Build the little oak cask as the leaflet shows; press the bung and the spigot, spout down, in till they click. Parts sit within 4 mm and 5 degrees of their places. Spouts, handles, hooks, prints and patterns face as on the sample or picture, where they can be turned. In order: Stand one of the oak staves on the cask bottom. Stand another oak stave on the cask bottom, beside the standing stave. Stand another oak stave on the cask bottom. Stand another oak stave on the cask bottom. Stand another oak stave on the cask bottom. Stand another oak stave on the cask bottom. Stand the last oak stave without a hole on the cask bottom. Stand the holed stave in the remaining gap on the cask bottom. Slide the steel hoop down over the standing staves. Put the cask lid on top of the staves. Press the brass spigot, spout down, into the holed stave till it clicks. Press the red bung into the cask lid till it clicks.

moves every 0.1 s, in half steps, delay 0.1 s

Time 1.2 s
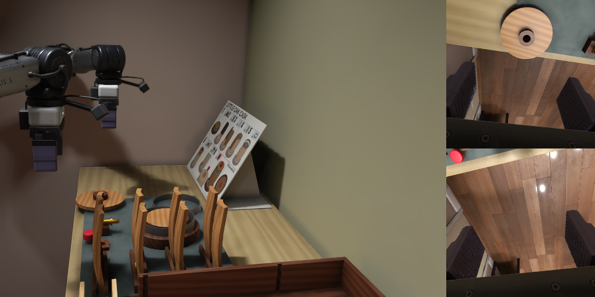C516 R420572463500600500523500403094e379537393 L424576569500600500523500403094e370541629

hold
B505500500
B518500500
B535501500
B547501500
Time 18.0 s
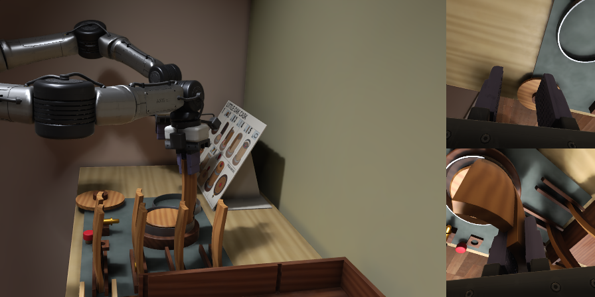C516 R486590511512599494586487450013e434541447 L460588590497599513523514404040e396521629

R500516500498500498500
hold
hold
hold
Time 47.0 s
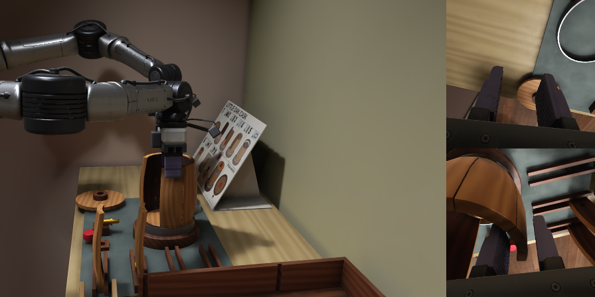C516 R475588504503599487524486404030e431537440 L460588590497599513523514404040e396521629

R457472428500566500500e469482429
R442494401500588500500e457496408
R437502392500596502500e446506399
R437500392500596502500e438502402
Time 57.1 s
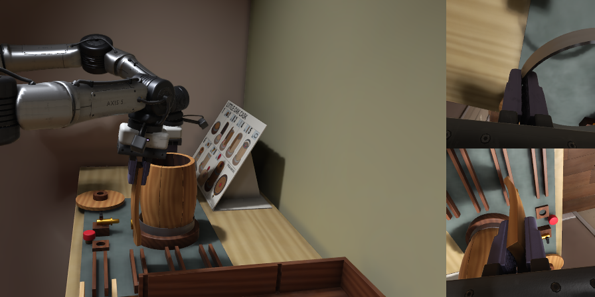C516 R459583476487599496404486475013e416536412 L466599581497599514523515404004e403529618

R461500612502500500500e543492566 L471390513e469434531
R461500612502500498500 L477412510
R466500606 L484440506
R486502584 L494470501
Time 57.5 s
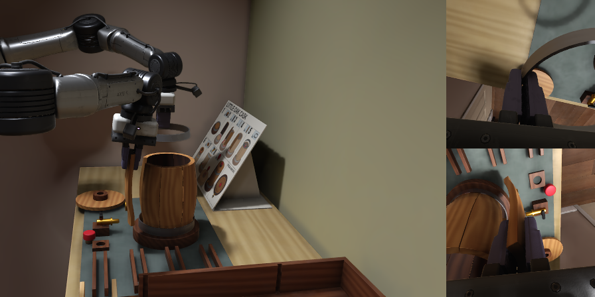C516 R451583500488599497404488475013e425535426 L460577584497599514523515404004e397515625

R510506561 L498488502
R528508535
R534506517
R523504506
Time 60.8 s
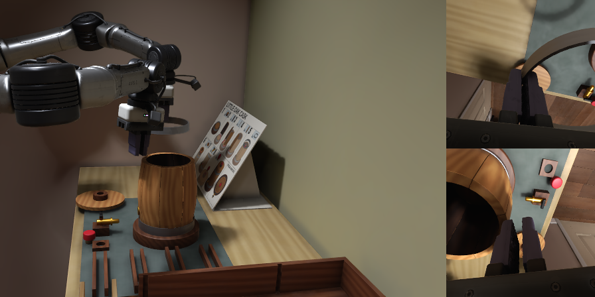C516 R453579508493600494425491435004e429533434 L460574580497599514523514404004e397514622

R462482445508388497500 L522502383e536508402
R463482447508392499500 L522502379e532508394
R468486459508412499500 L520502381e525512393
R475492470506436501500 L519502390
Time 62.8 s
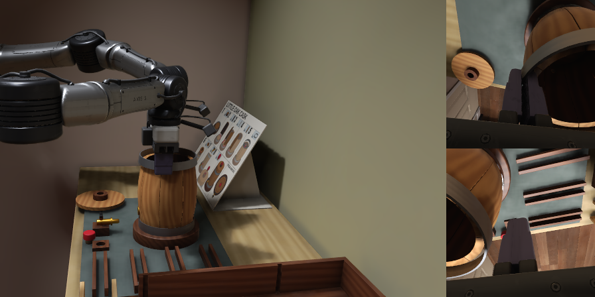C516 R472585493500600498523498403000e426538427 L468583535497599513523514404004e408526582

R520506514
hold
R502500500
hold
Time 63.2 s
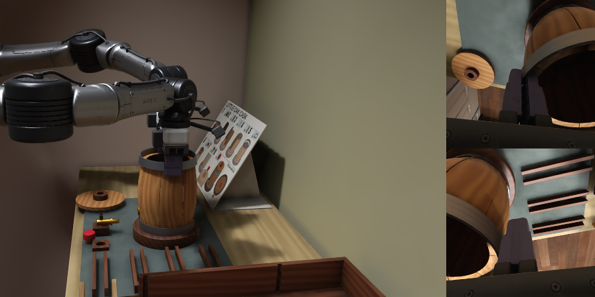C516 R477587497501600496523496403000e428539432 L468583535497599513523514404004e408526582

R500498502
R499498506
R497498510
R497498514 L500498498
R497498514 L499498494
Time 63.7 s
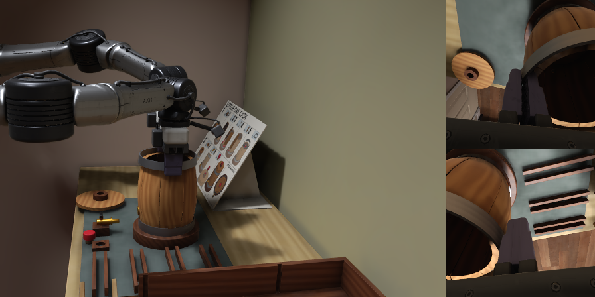C516 R477587498501600497523496403000e429539433 L468583535497599513523514404004e408526582

R497498512 L499498492
R497496512 L501498488500500500510
R497496512 L500498484500500500508
L502500480498502500516
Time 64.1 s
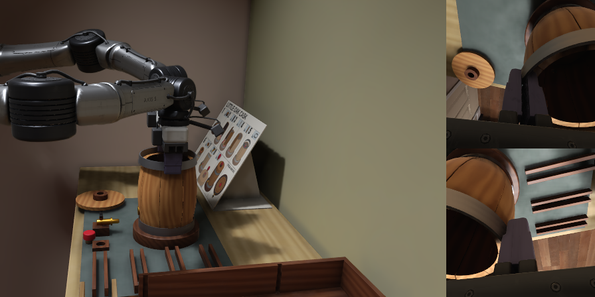C516 R476586499501600496522496403000e429539434 L468583535496599514523515404004e408526582

L502500478
R499498508502498500500 L502500482498500500513
L500500482
L501502488
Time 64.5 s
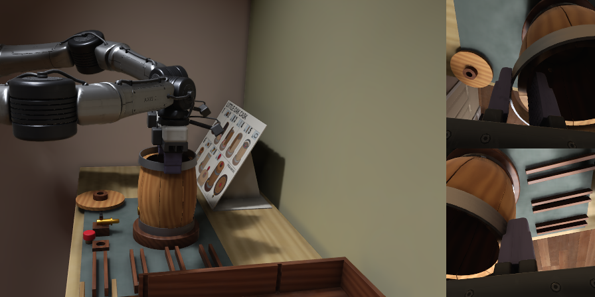C516 R476586500501600496523495403000e429539434 L468583533496599515523515404028e408527579

L499502488
hold
L499500490
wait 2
R499502506 L499506490
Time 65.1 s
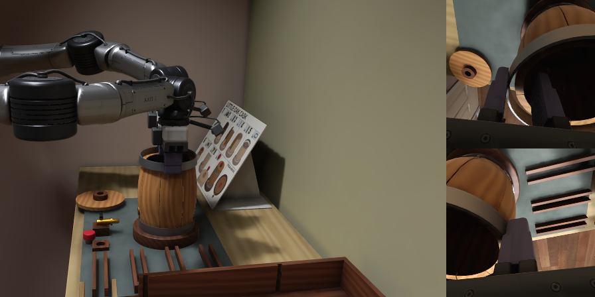C516 R476586500501600495523495403000e429539434 L469583532496599515523515404029e408527578

R499506506 L499512490
R499512506 L499518490e499504494
R499516506 L499522490
R499518508 L499524490
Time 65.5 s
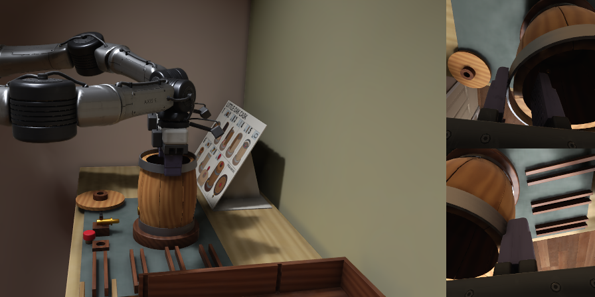C516 R476588499501600495523495403000e429540434 L469585532496599515523515404028e408528578

R499516508 L499524490
R497516508 L497522490
R493516509 L495520490
L495516490
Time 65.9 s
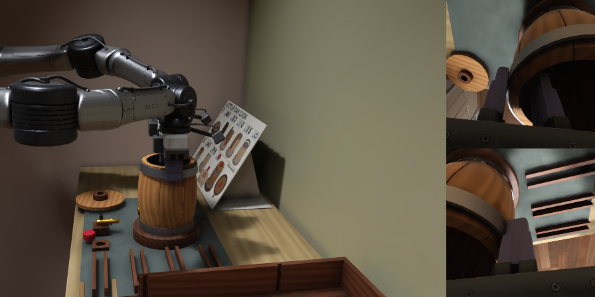C516 R477591499501600496523495403000e429541434 L469588532496599515523515404029e409530577

hold
hold
hold
R493504509 L493510493
L491512493
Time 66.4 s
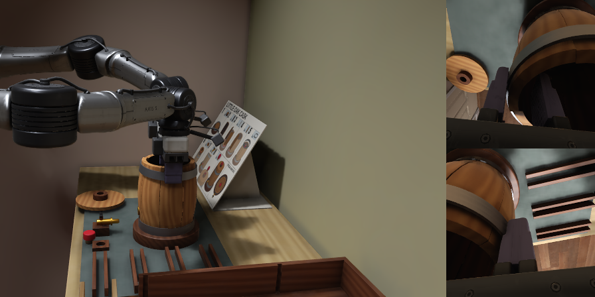C516 R477592499501600495523495403000e429542434 L469589532497599515523515404029e409531577

R493508509 L493512493
R495510509 L495514492
R495512509 L495516492
R493512511
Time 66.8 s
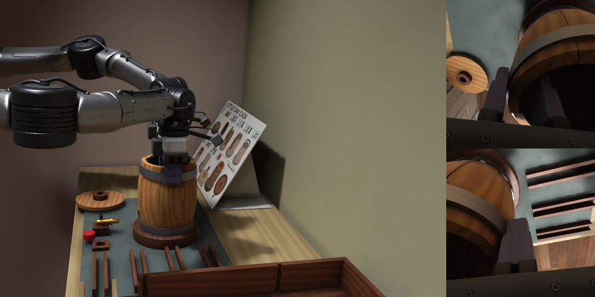C516 R477593499501600496523495403000e429542434 L469590532497599515523515404028e409531578

hold
L495510490
L495508490
hold
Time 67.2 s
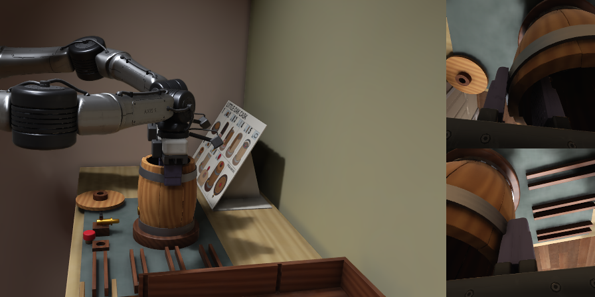C516 R477594499501600496523495403000e429543434 L469591532497599515523515404029e409531578

hold
R496502502 L497502494
R500500500 L500500498
R502500496 L500500504
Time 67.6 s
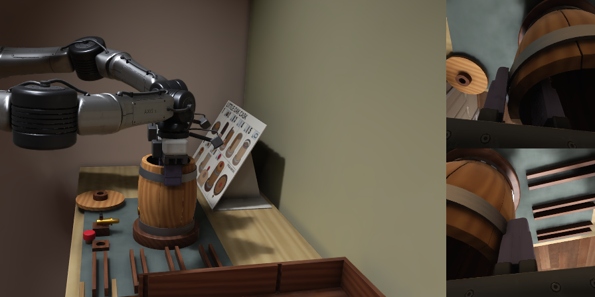C516 R477594499501600496523496403000e429543434 L469591532496599515523515404028e409531578

R501500490502500500540 L499496506
R496500476502500498540 L500478502
R484502463502500496540 L498456496498502500533
R451502457503498488540e463494429 L480444502498514500500e494454525
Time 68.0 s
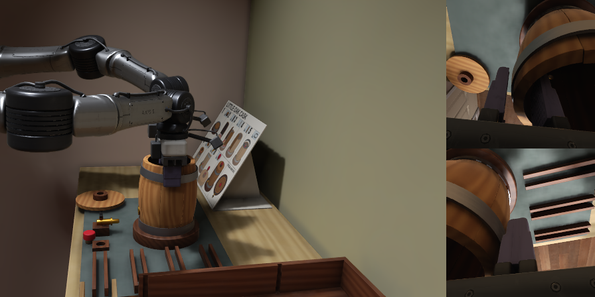C516 R476594496502600497523497403000e428543432 L469588533496599514523514404028e409531579

R416502460506498479540e449494411 L459446514498528498500e490440557
R395506470509498473540e440500407 L431468531496546500500e485444594
R392510481509498473500e442508421 L408494541494560501500e481458614
R392522505509498471500e459516448 L397514553494570501500e476474621
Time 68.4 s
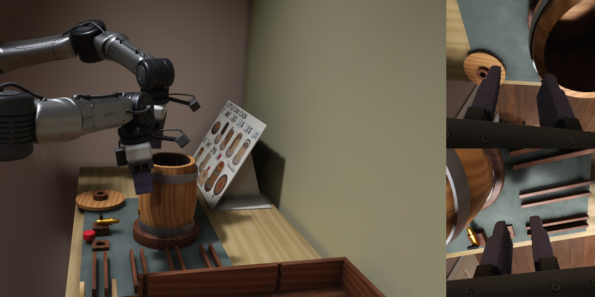C516 R459594489518598502524497403028e419542416 L458580537500599512498512401048e407520590

R395536531509498469500e480526478 L395528555494576503500e473492615
R405548558511498469500e509536513 L401548556494578505500e474512605
R421552578511496471500 L413570555494580505500e479532591
R430554585509496473500 L427590554495578507500e482548578
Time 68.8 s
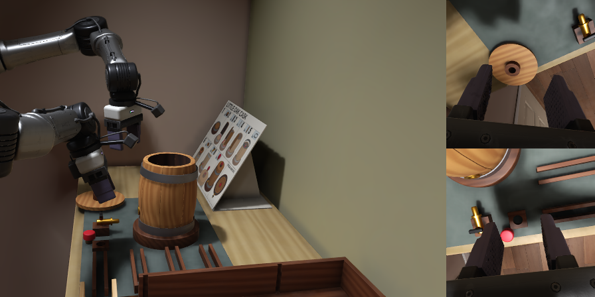C516 R438602496539592509525499403045e414547410 L438587548504600506448508415061e402517613

R436552585510498475500 L435596549495576507500
R448542567508500479500 L438598546497572506500
R463530548505500485500 L442594544497568506500
R480516524503500492500 L455576535497554506500
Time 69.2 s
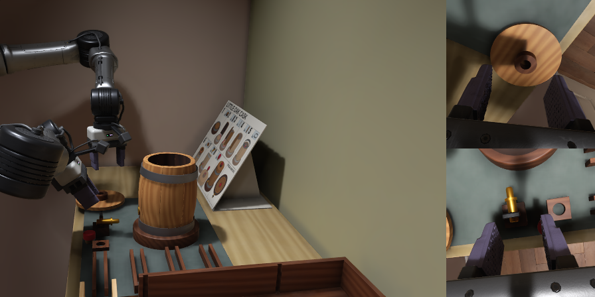C516 R426612512553583514526500403045e423560426 L424606558502600501411503454061e398528628

R493506509 L468554525498538504500
L485528514500522500500e495510511
Le500496500
L500500500
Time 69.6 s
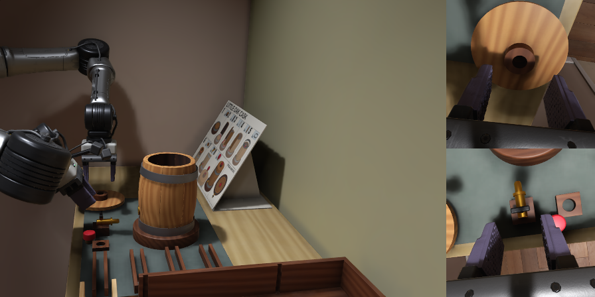C516 R424613514555582515526500403045e425564430 L418616563500600500403500478061e396536633

hold
R500502500 L500502500
R508512501 L502512500
R519526504500498500494 L502530500500500502493
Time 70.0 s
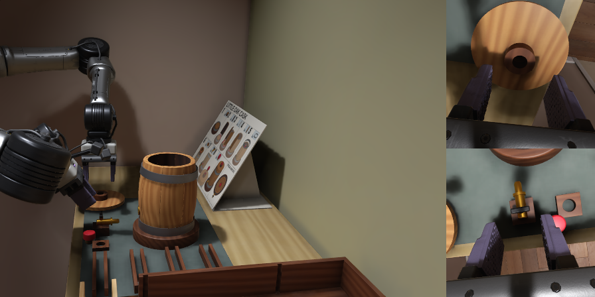C516 R425613514555582515526500403045e425563430 L418616563500600500403500477061e396535633

R527538507 L502546498
R531546509 L502556498
R529542509e501512510 L502550498
R520532504500500500461 L500538500500498500460
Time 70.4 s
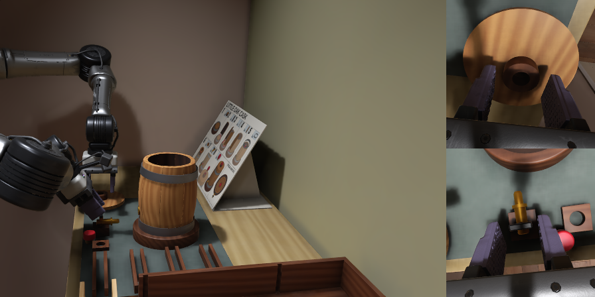C516 R430621515555582516527500404039e424567430 L419626562499600500403499478054e397541632

R512516501 L500520500500498498460
L500506500500500498460
R502502500 L500504500500502500490
L500502500500500500490
R502486500 L500482500500500500490
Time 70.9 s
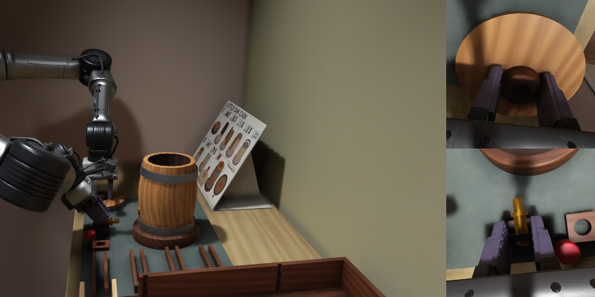C516 R432624516555582516527500404025e424567431 L419629562500600500403500477041e398544631

R502464500 L502456500
R517452492 L513418491e498444500
R536454482500502500500 L524392481e499430494
R548468477 L537376470e502424482
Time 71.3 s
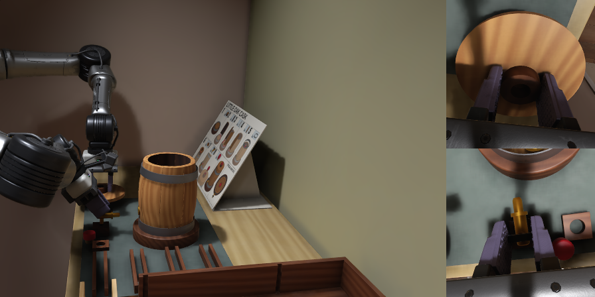C516 R433619515555582516527500404025e425564430 L420621562500600500403500477041e397539632

R548486477 L545376463
R531500485500502498500 L548380461
R511500493 L550382459
L552384457e508446455
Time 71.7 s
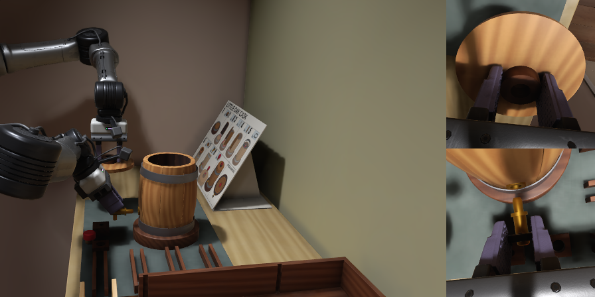C516 R442615511555582515526500403025e423560425 L428596555499600500403499477041e398525627

L559390452e511450445
L574422438e520472424
L591458427e532498400
L600486416e536522382
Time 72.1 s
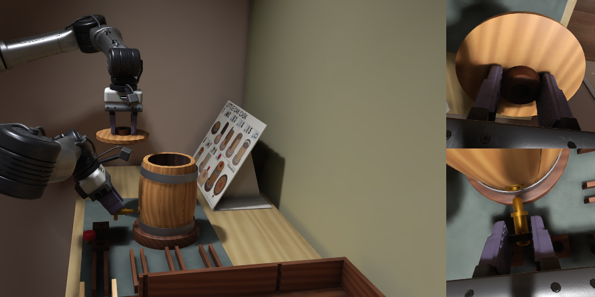C516 R442615511556582515525500403025e423560425 L441575545499600500403499477041e401516615

L604500413e531532370
L595510422e523538369
L584512431e512542374
L567516447e503540389
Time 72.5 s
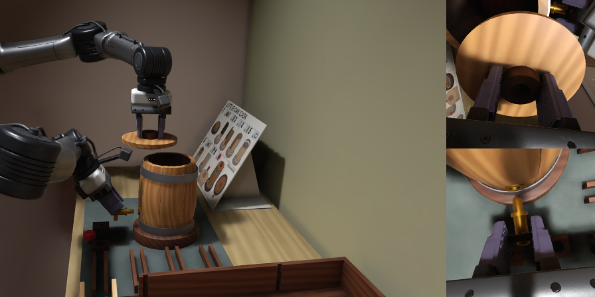C516 R442615511556582514525500403025e423560425 L461573528498600500403499477041e407521588

L548518461
L528514479
hold
hold
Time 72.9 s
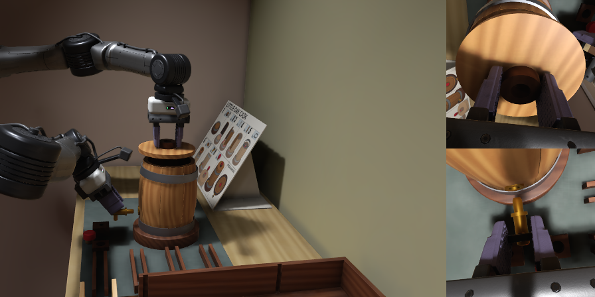C516 R442615511556582515525500403025e423560425 L471576519499600500403499477041e408529569

L502500502500500498500
hold
hold
L504508502
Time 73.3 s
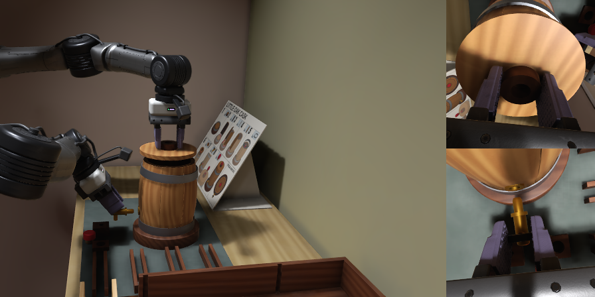C516 R442615511556582515525500403025e423560425 L472576519500600500403500477041e408529569

L506516501
L504518500
L502514500
L500512502
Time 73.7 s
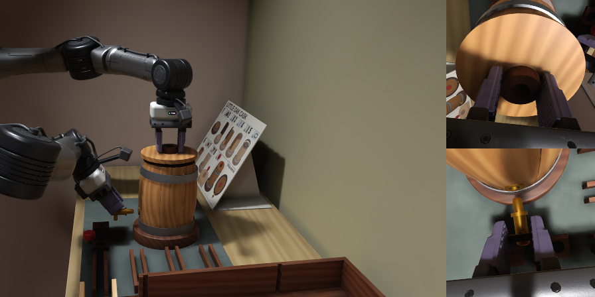C516 R442615511556582515525500403025e423560425 L473579519500600500403500477041e408531569

L500512500
L500510500
R500500500
hold
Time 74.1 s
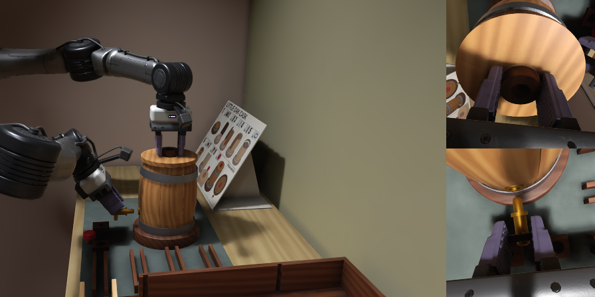C516 R442615511556582515525500403025e423560425 L472581518500600500403500477041e408532569

hold
R508498503 L498510502
R517498504500500502500 L496518500
R519500506 L494524499
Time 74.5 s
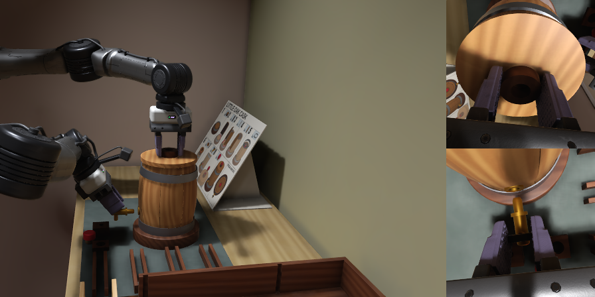C516 R443614511556582515525500403025e423560425 L472581519500600500403500477041e408532569

R515500505 L492530499
R513502505
R514502503e505494508
R514502503e505494508
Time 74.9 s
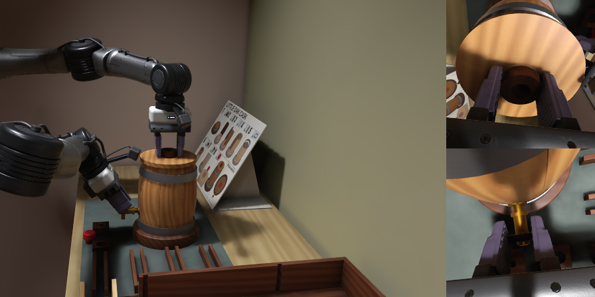C516 R447614512555582515526501403025e423559425 L472581518500600500403500477041e408532570

R514500503e505492508
R517500504
R523500506
R522502504500502496500 L492530499
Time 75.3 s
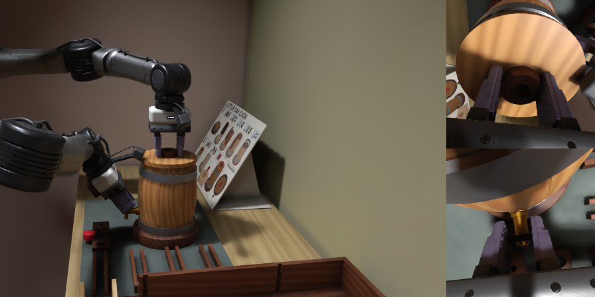C516 R449614513554583515526500403025e424557426 L472581518501600499403500477041e408532570

hold
hold
R510500501 L494522499
R502500498 L496514500
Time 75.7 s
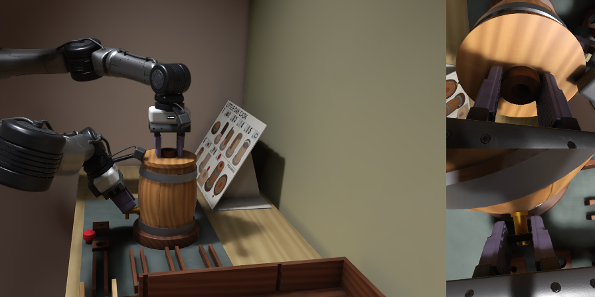C516 R449614513554583514526500403025e424557427 L472581518501600500403501477041e408532570

R500500498 L496506500
R500500498500500498514 L498500500502500502516
hold
L498498500
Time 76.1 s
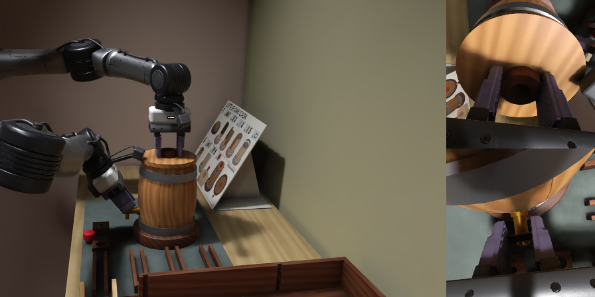C516 R449614513555582515525500403025e424558426 L472581519501600500403501477041e408532570

hold
hold
L500500500
R496500500 L500496500
